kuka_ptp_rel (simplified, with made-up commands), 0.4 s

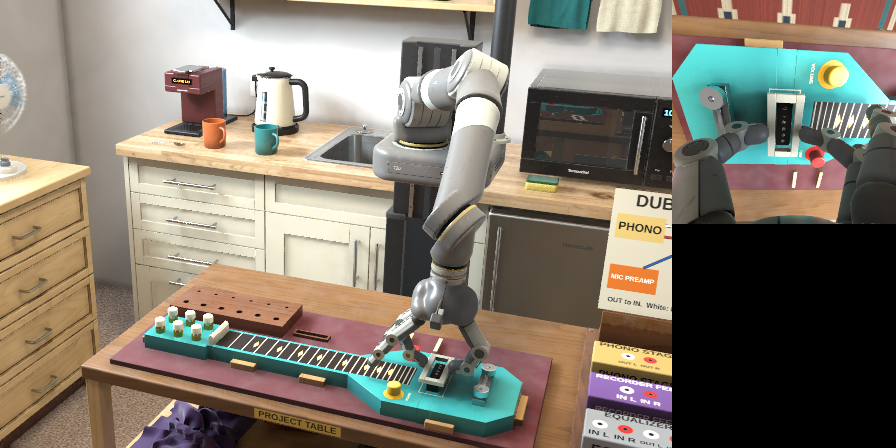R joints -32 67 -28 61 9 70 75, 723 211 71, 0 -3 -100, 0 -100 3, 36, tips 0 -31 158, 30 111 167, 0 28 160, -30 110 168. Torso joints 870. Base. Camera 1970 449 809, -88 -31 -35, -34 94 2

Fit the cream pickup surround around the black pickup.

PTP_REL {A1 0.10, A2 0.67, A3 0.17, A4 -0.18, A5 0.36, A6 -0.63, A7 0.19}
GRIP(20.8)
